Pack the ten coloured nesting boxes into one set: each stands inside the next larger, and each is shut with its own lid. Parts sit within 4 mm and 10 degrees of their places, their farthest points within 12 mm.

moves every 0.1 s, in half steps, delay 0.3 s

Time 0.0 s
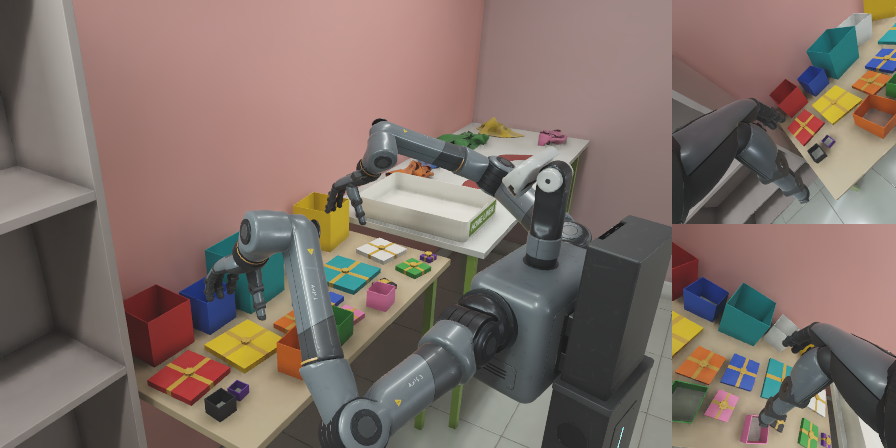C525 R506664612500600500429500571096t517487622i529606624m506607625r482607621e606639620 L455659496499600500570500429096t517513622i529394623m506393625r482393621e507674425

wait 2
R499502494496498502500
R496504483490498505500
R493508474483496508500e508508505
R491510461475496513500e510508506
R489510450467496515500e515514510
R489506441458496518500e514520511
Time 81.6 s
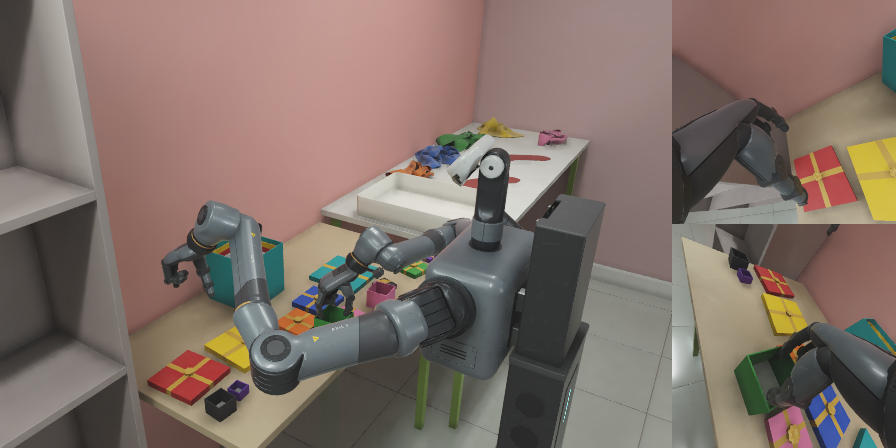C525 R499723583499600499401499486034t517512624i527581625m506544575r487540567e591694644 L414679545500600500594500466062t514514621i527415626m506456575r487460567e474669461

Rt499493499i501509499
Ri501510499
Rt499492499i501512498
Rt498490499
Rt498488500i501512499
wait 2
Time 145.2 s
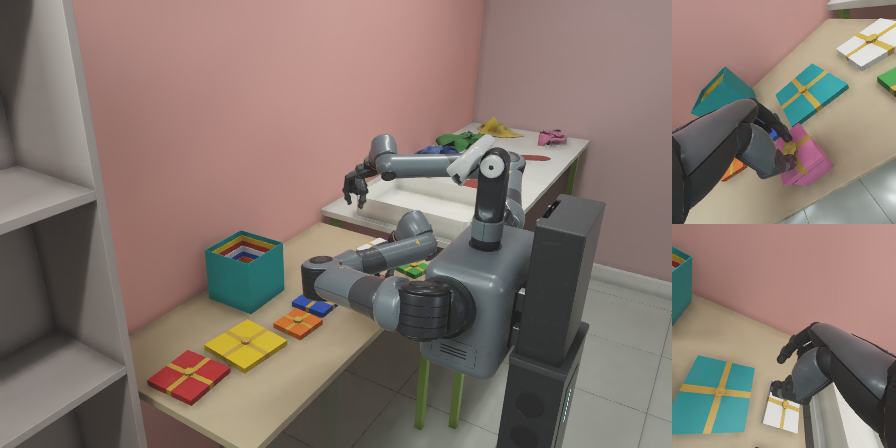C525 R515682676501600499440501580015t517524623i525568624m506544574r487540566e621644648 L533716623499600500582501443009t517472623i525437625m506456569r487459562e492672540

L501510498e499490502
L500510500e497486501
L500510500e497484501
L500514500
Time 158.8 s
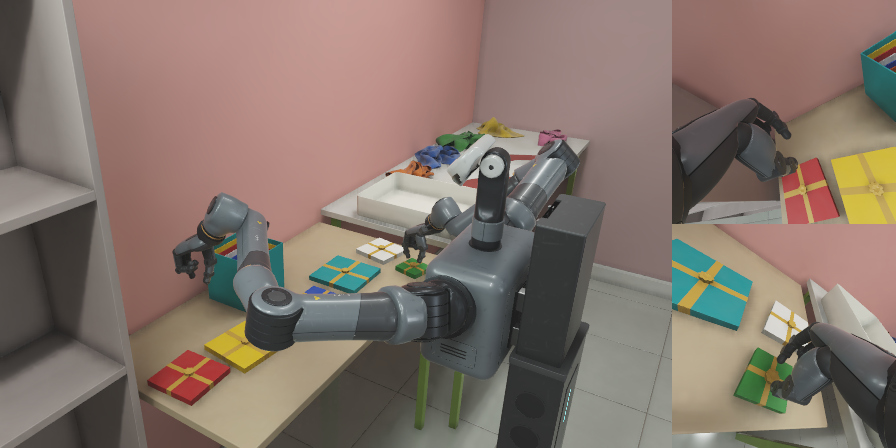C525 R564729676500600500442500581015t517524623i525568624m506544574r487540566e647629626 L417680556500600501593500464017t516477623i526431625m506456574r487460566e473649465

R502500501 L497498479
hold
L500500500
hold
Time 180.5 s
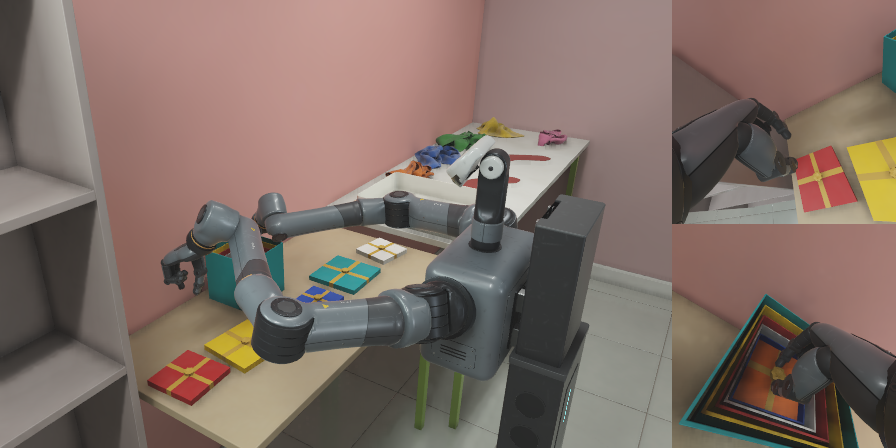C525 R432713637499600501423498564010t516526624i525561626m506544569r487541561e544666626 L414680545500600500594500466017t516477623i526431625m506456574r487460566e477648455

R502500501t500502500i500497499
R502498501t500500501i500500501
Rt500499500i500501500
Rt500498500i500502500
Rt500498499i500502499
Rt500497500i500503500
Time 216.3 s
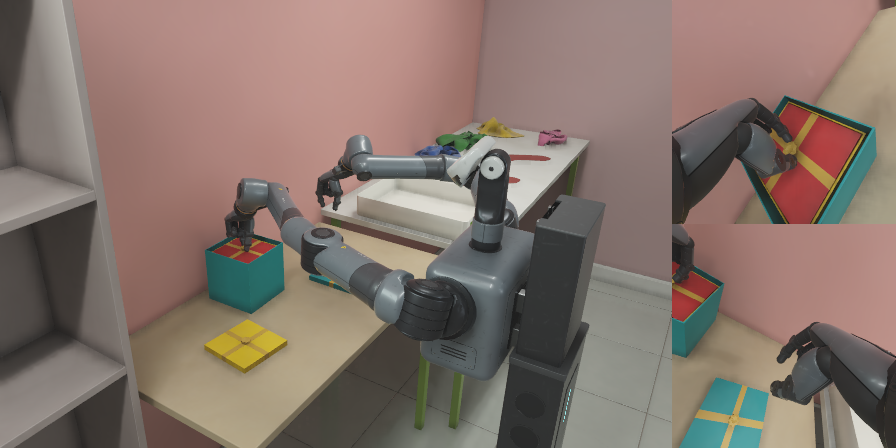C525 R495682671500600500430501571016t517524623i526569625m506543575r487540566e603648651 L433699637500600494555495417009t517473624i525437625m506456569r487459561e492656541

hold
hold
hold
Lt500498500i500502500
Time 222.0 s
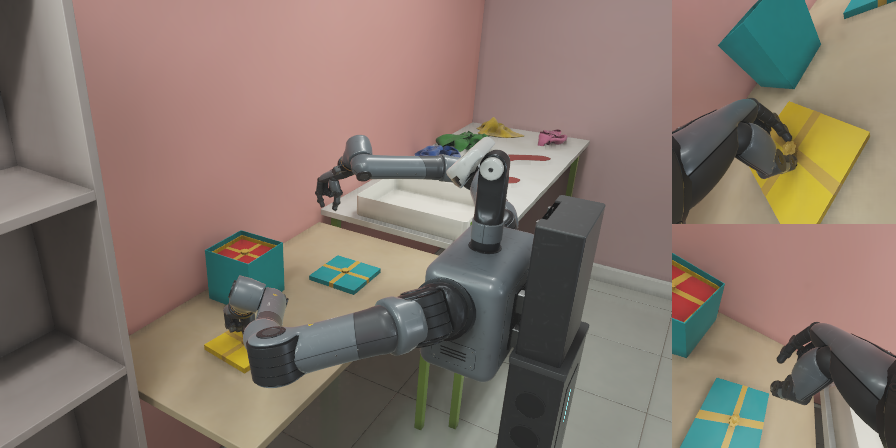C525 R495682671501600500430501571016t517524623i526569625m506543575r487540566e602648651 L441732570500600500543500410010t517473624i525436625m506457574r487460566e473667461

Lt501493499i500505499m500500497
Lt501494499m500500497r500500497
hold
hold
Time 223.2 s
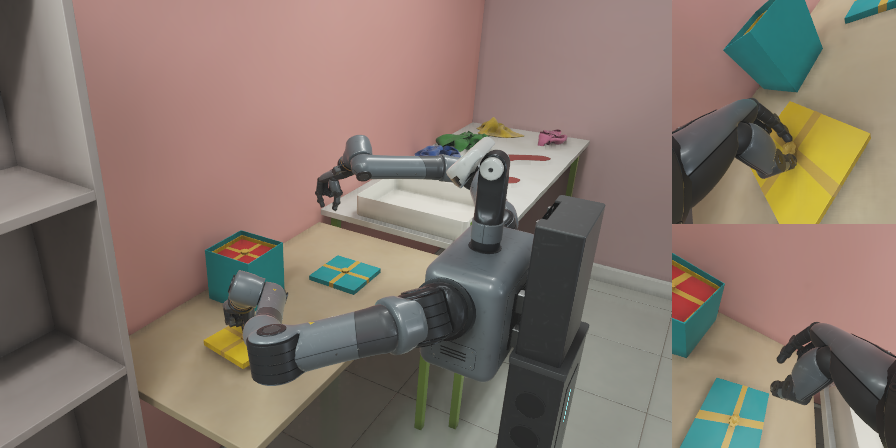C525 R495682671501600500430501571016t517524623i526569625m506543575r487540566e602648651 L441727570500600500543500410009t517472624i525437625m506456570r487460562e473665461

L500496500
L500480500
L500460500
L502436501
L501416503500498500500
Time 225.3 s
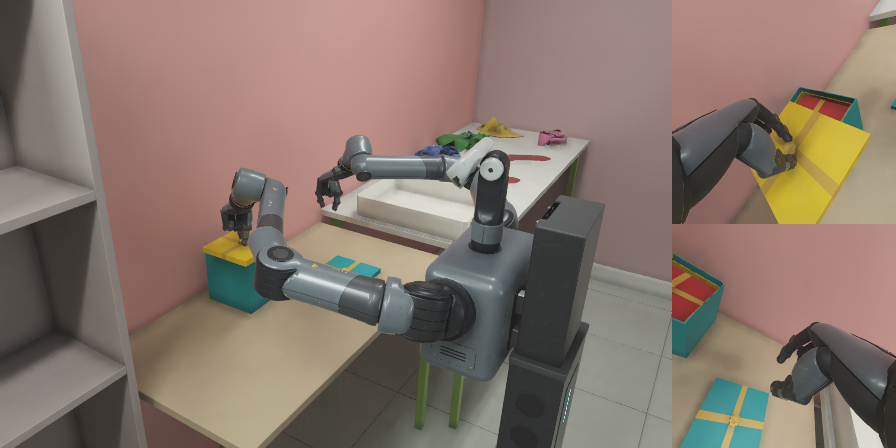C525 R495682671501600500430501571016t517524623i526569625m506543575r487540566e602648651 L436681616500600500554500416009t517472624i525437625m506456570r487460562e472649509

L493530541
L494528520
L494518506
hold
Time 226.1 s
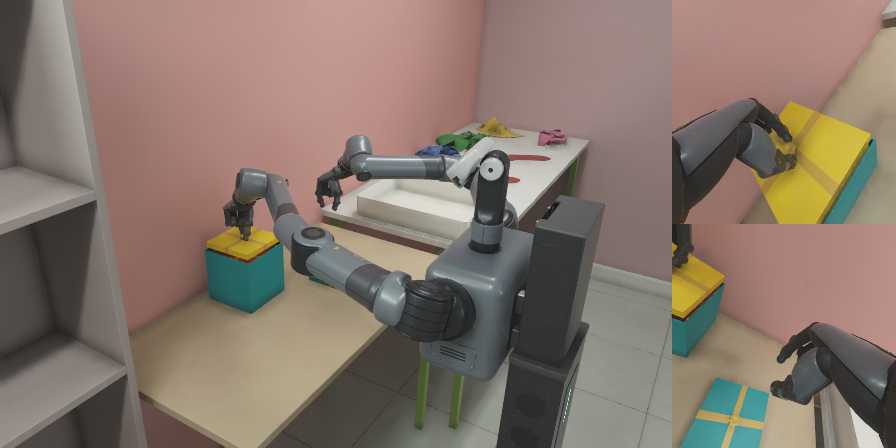C525 R494682671501600500430501571016t517524623i526569625m506543575r487540566e602648651 L433689636500600500556500417009t517472624i525437625m506456570r487460562e487653536

L500510500503498499500
L500512500
L501512498
L501512498
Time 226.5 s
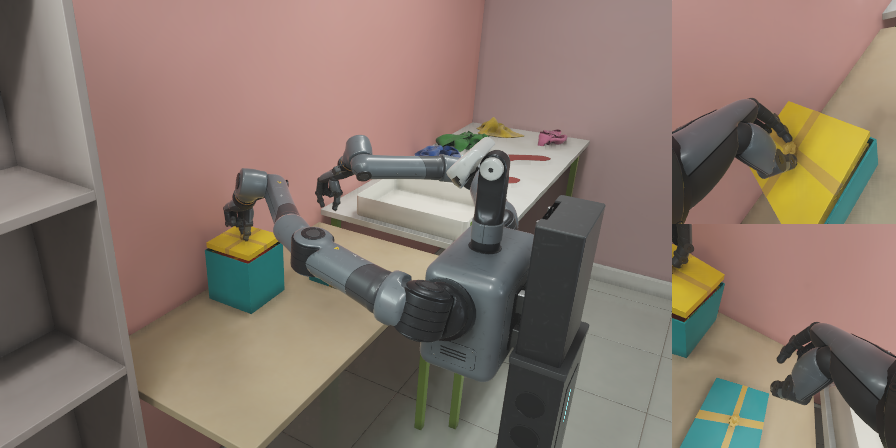C525 R495682671501600500430501571016t517524623i526569625m506543575r487540566e602648651 L433690637500600500556500417009t517472624i525438625m506456569r487459561e487653536

L500512500
L498512499
hold
hold
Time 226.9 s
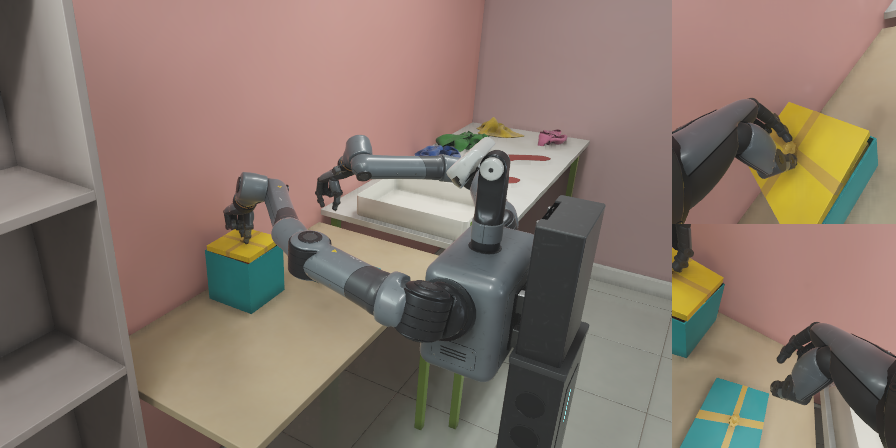C525 R495682671500600500430501571016t517524623i526569625m506543575r487540566e602648651 L433691637500600501557501418009t518472624i525437625m506456569r487459561e485654534

hold
L497506501
L497500501
L499496502
L500492500
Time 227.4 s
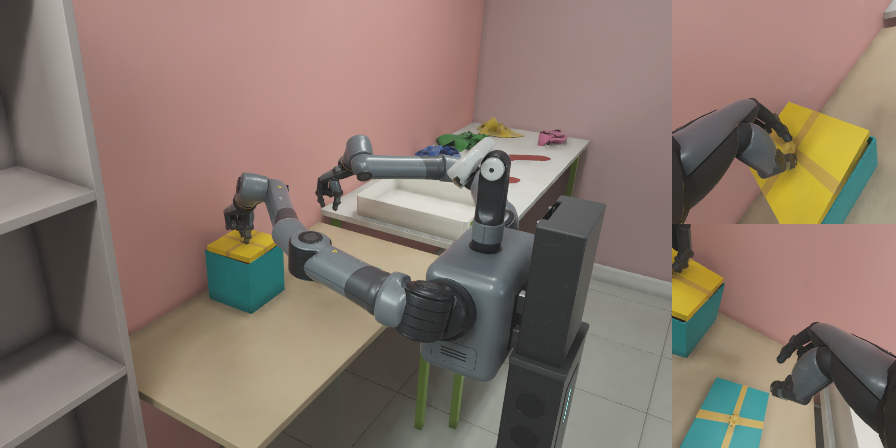C525 R495682671500600500430501571016t517524623i526569625m506543575r487540566e602648651 L433692636500600501557501418009t518472623i525437625m506456569r487459561e485654535

L500492500
L500494500500500500500t500495499
hold
L500498500
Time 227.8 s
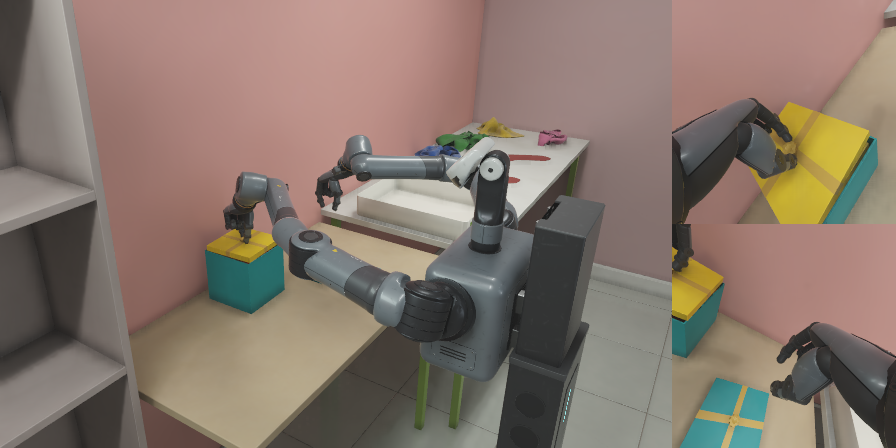C525 R495682671501600500430501571016t517524623i526569625m506543575r487540566e602648651 L433691637500600501557501418009t518472624i525437625m506456569r487459561e486654535

hold
L501498498500502500500
L501498498498504499500
L500500500496504500500
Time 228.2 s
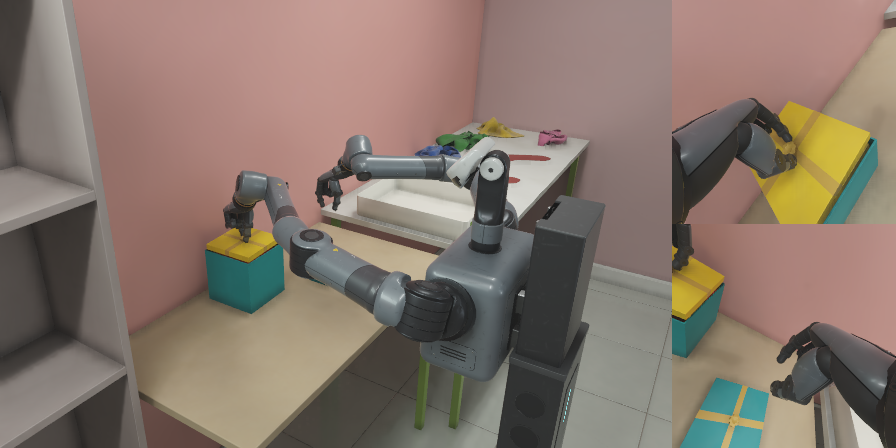C525 R495682671501600500430501571016t517524623i526569625m506543575r487540566e602648651 L433690637500600501557501418009t517472624i525437625m506456569r487459561e486654535

L500500500497504501500
L500506500
L499510497
L498512499
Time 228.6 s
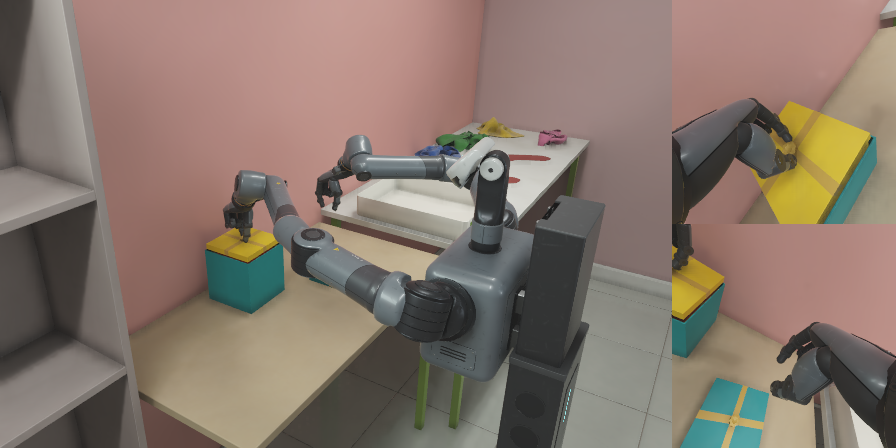C525 R494682671501600500430501571016t517524623i526569625m506543575r487540566e602648651 L433690636501600499555499416009t517472624i525437625m506456569r487459561e488653537

L500510500
L502508501
hold
hold
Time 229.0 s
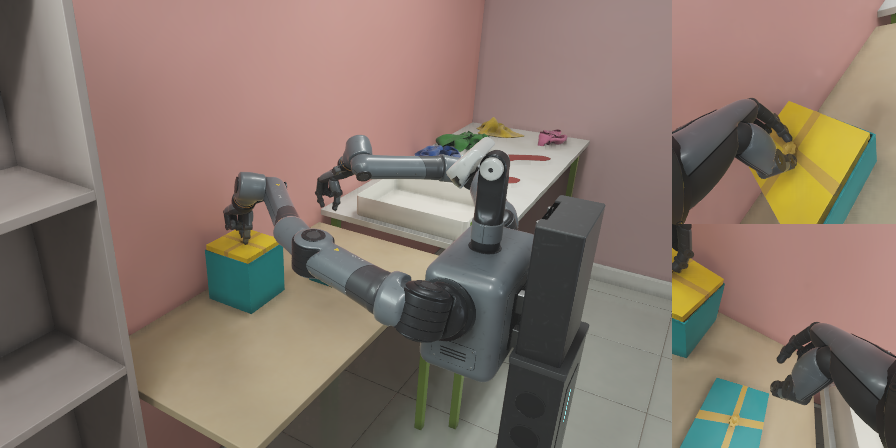C525 R494682671501600500430501571016t517524623i526569625m506543575r487540566e602648651 L433692636500600499554499416009t517472624i525437625m506456569r487459561e487654537

hold
L500500500498500499500
L502502501498498499500
L502504501
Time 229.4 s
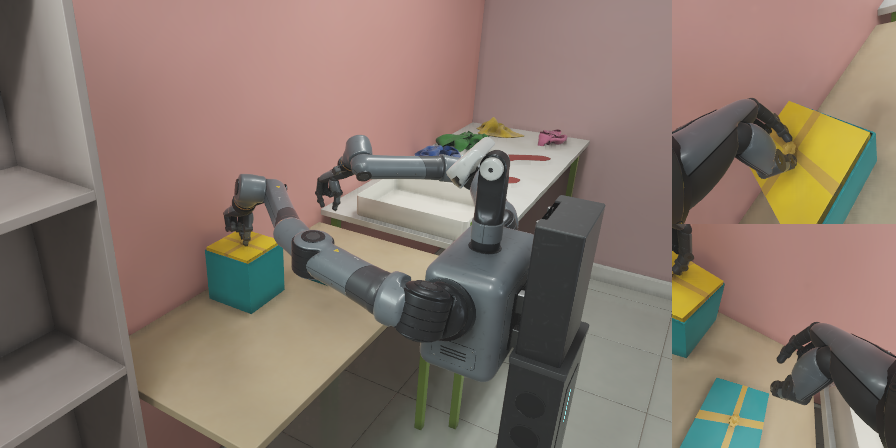C525 R495682671501600500430501571016t517524623i526569625m506543575r487540566e602648651 L433693636500600499554499416009t517472624i525437625m506456569r487459561e487655537

L500508500
L498514499
L501520498
L501518498
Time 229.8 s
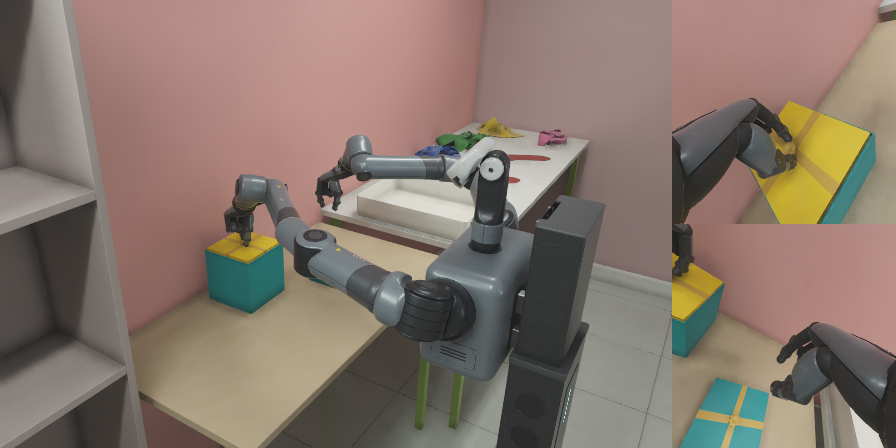C525 R495682671501600500430501571016t517524623i526569625m506543575r487540566e602648651 L433694637501600498555498416009t517472624i525437625m506456569r487459561e488655538

L500514500
L500506500
hold
hold
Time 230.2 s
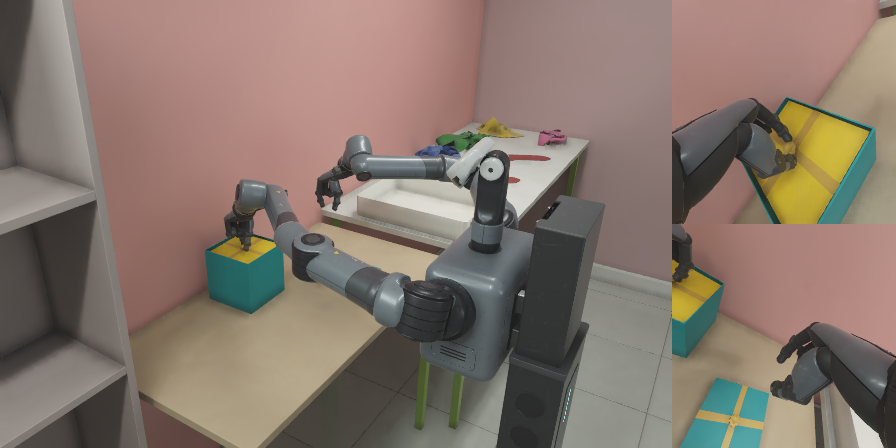C525 R495682671501600500430501571016t517524623i526569625m506543575r487540566e602648651 L433698637501600498555498416009t517472624i525437625m506456569r487459561e487657537

L500502500
hold
Lt501497500i500503500
L500498500t501500500i500501500
Lt500501500i500499500
Lt500502500i500498500
Lt500502500i500497500
Lt500503500i500497500
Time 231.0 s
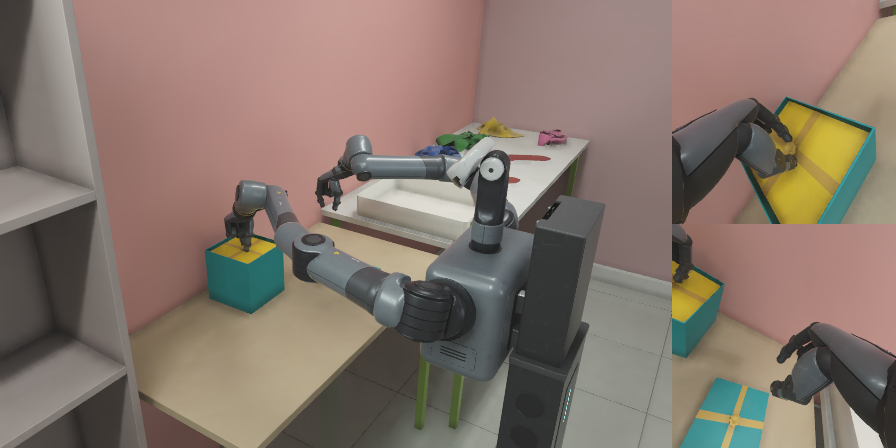C525 R495682671501600500430501571016t517524623i526569625m506543575r487540566e602648651 L433698637501600498555498416010t517474624i525437625m506456569r487459561e487657537

Li500496500
hold
L500498500
hold
Li500499500m500500502r500500501
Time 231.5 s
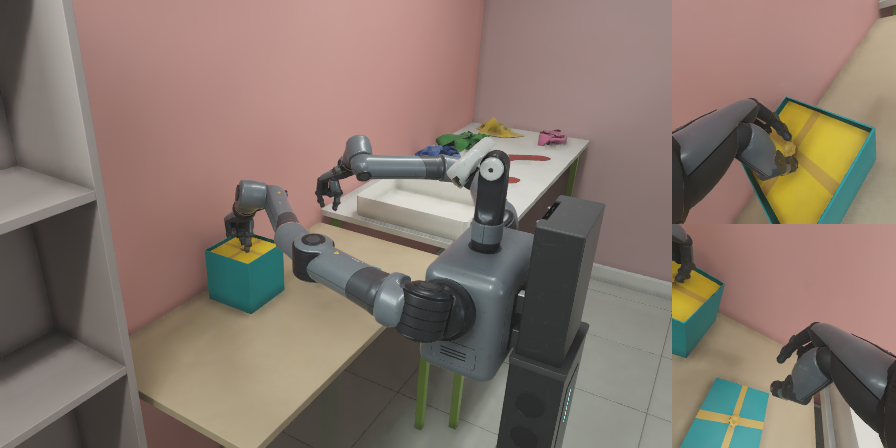C525 R495682671501600500430501571016t517524623i526569625m506543575r487540566e602648651 L433698637501600498555498416015t517477624i525433625m506456569r487459561e487657537

Lm500500504r500501503
Lm500500504r500501504
R505508496500498500500 L500490493m500500503r500501504
R513526494500494500500 L498474485t500499500m500500502r500500503e480482478
R522546490500484500500 L493462462e461476450
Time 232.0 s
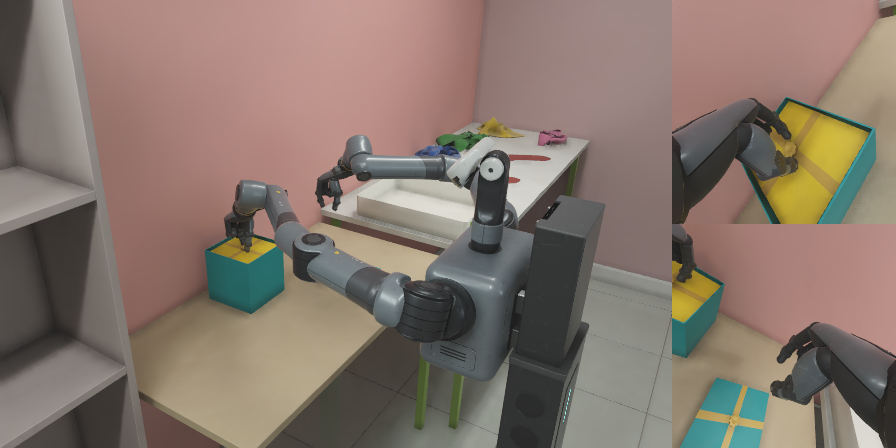C525 R495682671501600500430501571016t517524623i526569625m506543575r487540566e602648651 L433698637501600498555498416017t517477624i526431625m506457572r487459563e487657537

R532562487500474500500 L488458436500498500500e445478418
R536570485500468500500 L484464412501492498500e441484395
R533570485500466500500 L483470400501488498500e449486388
R526568488500464500500 L481476394500482500500
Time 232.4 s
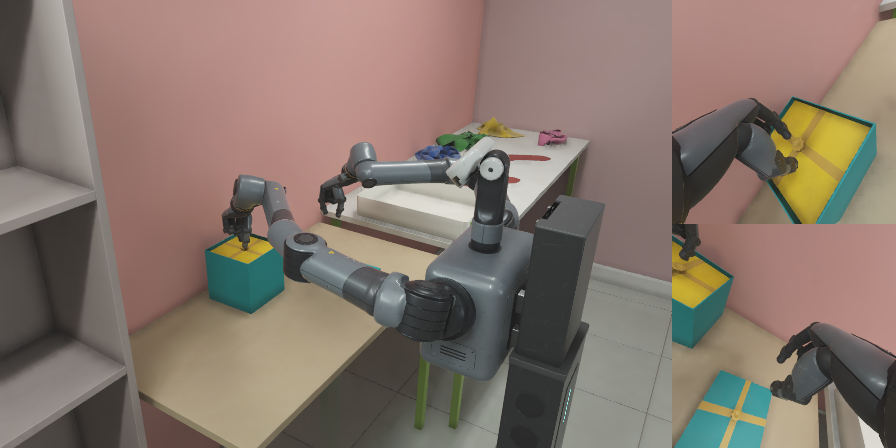C525 R498689670501600500424501565016t517524623i526569625m506543575r487540566e606649651 L432692631500600498555498416016t517476624i526431625m506457574r487460566e483654532

R522568490500464500500 L481482391500478500500m500500501
R519572493498464499500 L480486393501474498500
R515576495498464499500 L480488393501472498500
R512578496500468500500 L480490393498472499500e498486412
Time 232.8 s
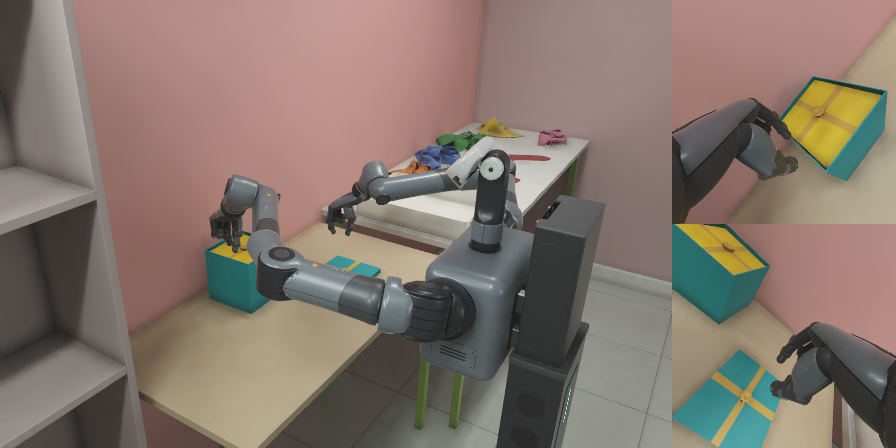C525 R504704667501600500410501544016t517524623i526569625m506543575r487540566e616649650 L428685610500600499564500423016t517476624i526431625m506457574r487460566e472651509

R507576497500474500500 L480492393498470499500e506486412
R504564498500482500500 L480490393498470499500e511490415
R503550499 L480492393501472498500e514490421
R501530498500498500500 L480492393500472500500
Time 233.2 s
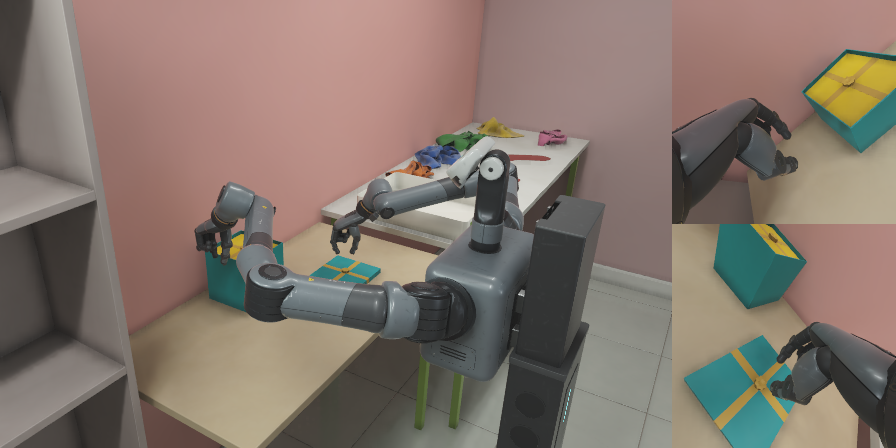C525 R507720665501600500402501520016t517524623i526569625m506543575r487540566e618652650 L423683587500600500578500437016t517476624i526431625m506457575r487460566e469649488

R500512500 L481492394500474500500
L483490402498480499500
L485492415498484499500
L487494433500490500500
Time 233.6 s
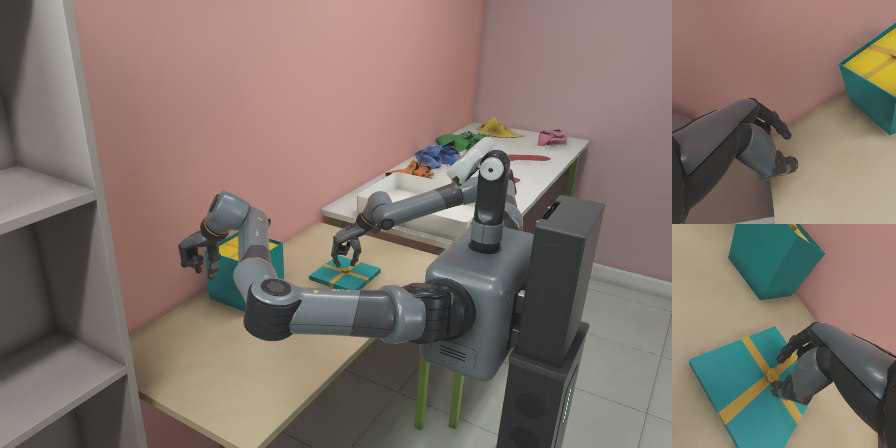C525 R508729665501600499401501514016t517524623i526569625m506543575r487540566e617656650 L418681565499600501589501455016t517476624i526431625m506457575r487460566e472647470

L490498451500494500500
L495498471498496499500
L499498487
L499498497500500500500
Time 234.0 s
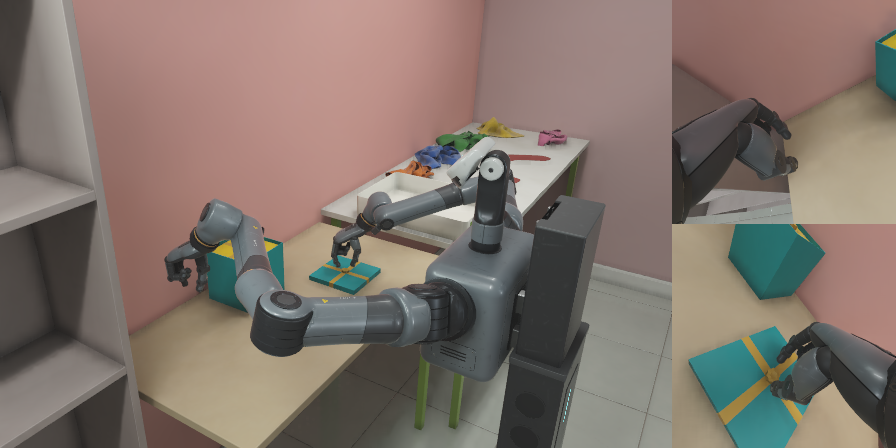C525 R508729665501600499401501514016t517524623i526569625m506543575r487540566e617656650 L415680548499600501594501465016t517476624i526431625m506457575r487460566e477646457

hold
L500500500
R500502500
R500508500501498503500
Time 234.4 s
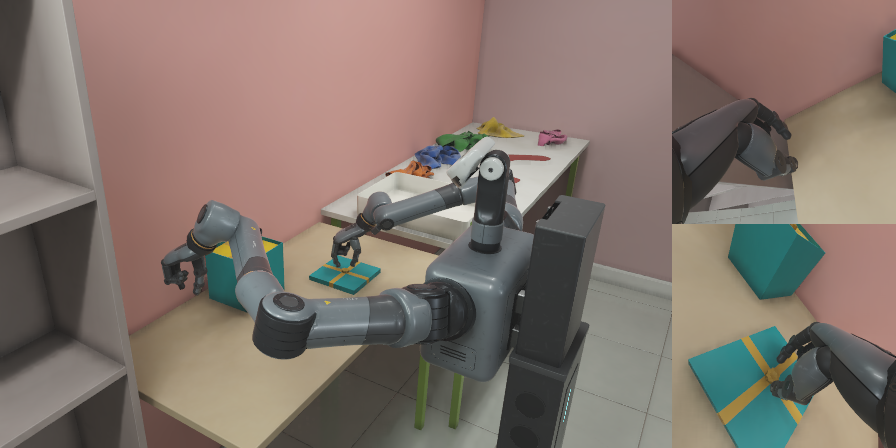C525 R508729665501600499401501514016t517524623i526569625m506543575r487540566e617656650 L415680545500600500594501466016t517476624i526431625m506457575r487460566e478645455

R500514500
R502514501
R500514500
R500514500
R500510500
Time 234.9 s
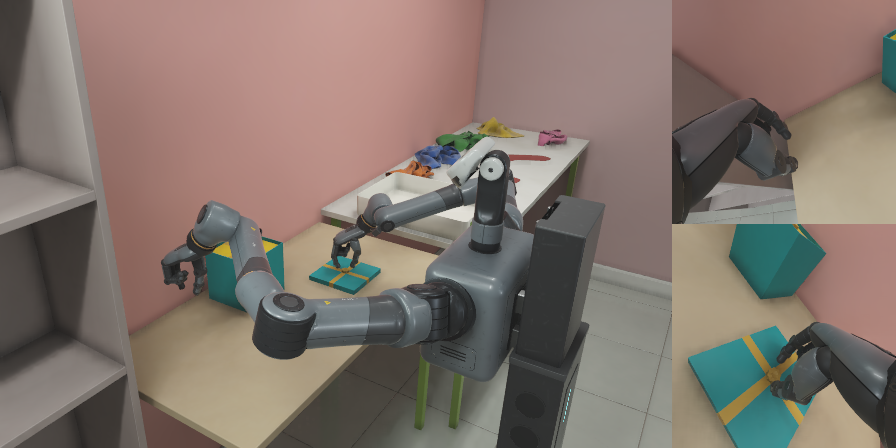C525 R508731665500600500401500513016t517524623i526569625m506543575r487540566e617657650 L415680545500600500594501466016t517476624i526431625m506457575r487460566e478645455

R500504500
hold
hold
Rt500505500i499494500
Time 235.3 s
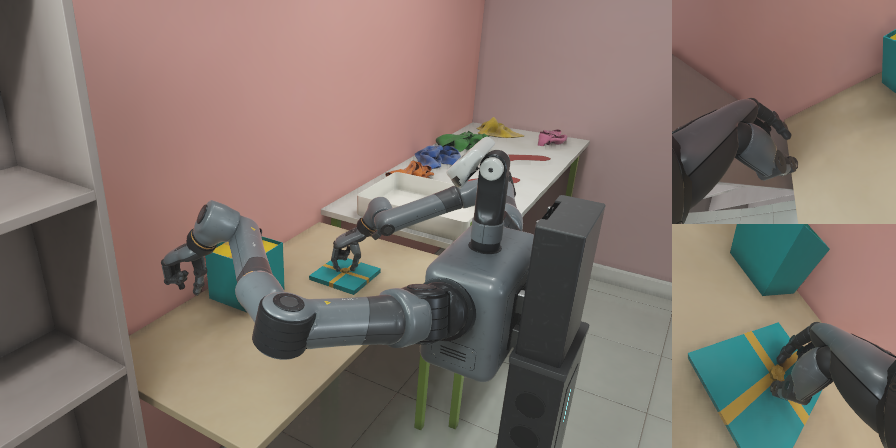C525 R508734665500600500401500513016t517524623i526569625m506543575r487540566e617658651 L415680545500600500594500466016t517476624i526431625m506457575r487460566e478645455

hold
Ri499494500
Rt500499500i499494500
Rt501502500i500496499m500500499
Rt501504499i500496498m500500497r500500498
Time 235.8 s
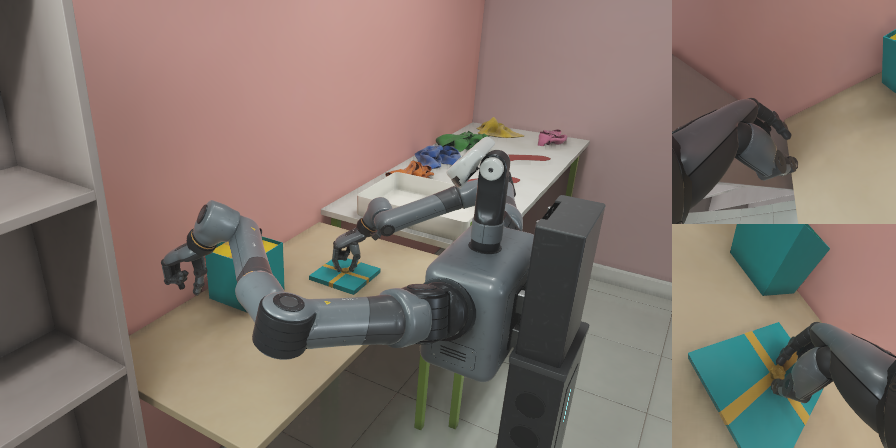C525 R508734665500600500401500513010t516527624i525565625m506543575r487540566e616658651 L415680545500600500594501466016t517476624i526431625m506457575r487460566e478645455

Rt501508499i500496499r500500497
Rm500500497
Rt500505499m500500497r500500497
Ri500494498r500501498
hold
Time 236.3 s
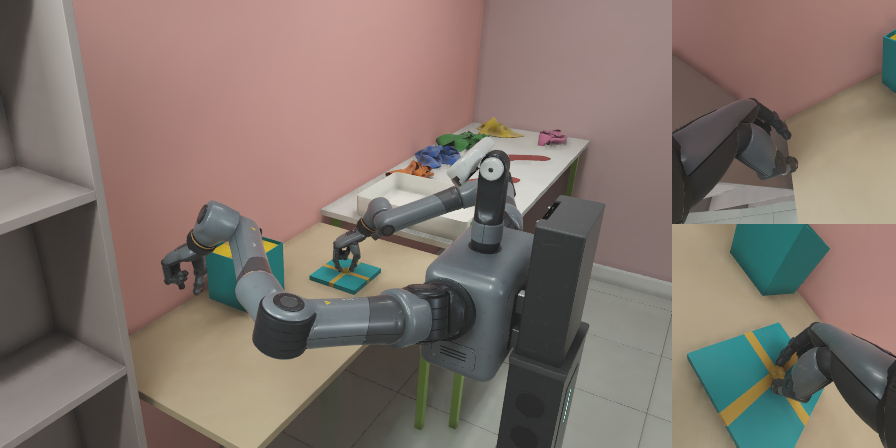C525 R508734665500600500401500513009t517527624i525563625m506543573r487540565e616658651 L415680545500600500594501466016t517476624i526431625m506457575r487460566e478645455

hold
hold
R500494500
R500486500
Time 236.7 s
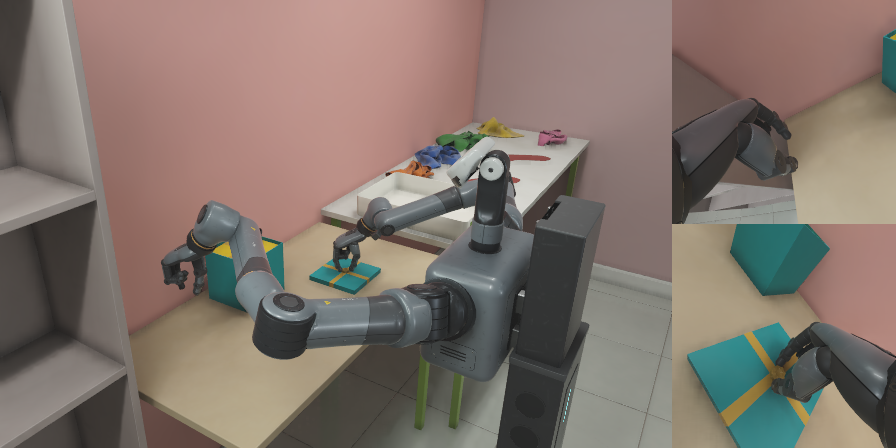C525 R508734665500600500401500513009t516528624i525562625m506544570r487541562e617658651 L415680545500600500594501466016t517476624i526431625m506457575r487460566e478645455

R500474500
R500468500
R500478500
R500492500
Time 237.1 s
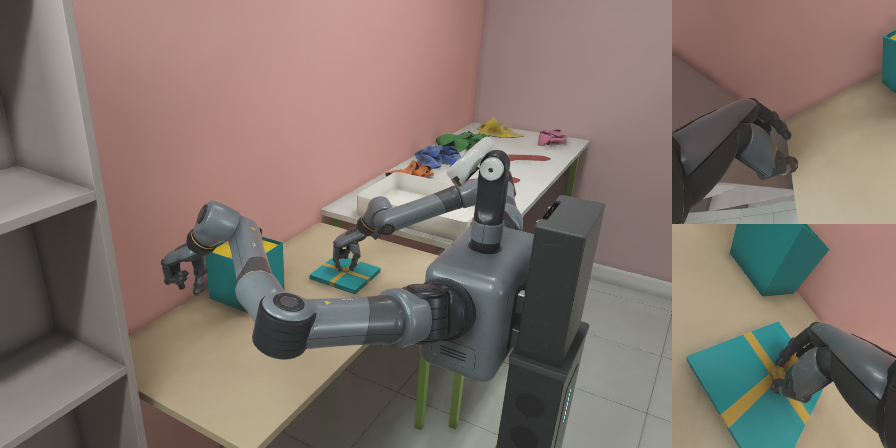C525 R508733665500600500401500513009t516527624i525562625m506543570r487541562e617658651 L415680545500600500594500466016t517476624i526431625m506457575r487460566e478645455

hold
hold
R501478498
R498454499
R492426497
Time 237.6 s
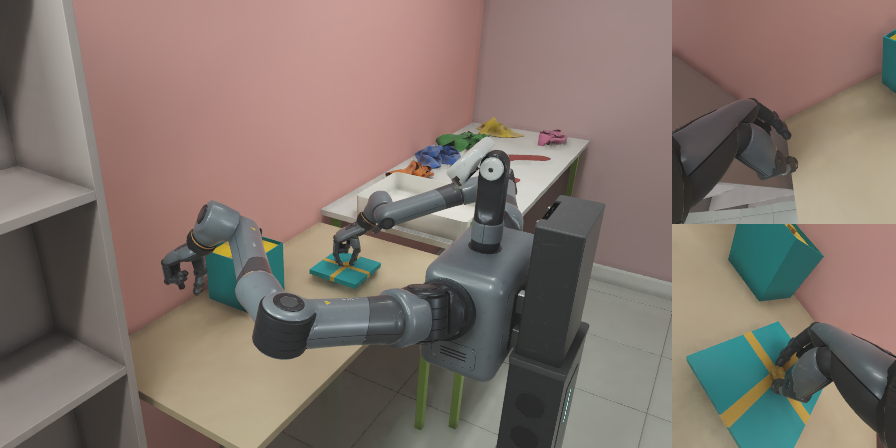C525 R508728665500600500401500513009t516527624i525562625m506543570r487541562e617656650 L415680545500600500594500466016t517476624i526431625m506457575r487460566e478645455

R485410493t502506499i500496499m500500499r500500499
R472402488e483478501 L500500500
R457404482499500497500e466482505
R442412476
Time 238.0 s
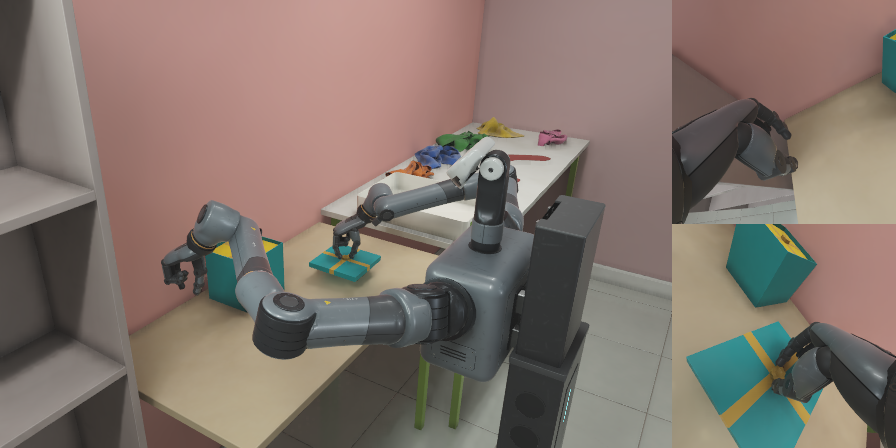C525 R507720665500600500401500513009t516527624i525562625m506543570r487541562e618653650 L415680545500600500594501466016t517476624i526431625m506457575r487460566e478645455

R428424472
R419438468
R411448465
R406458462
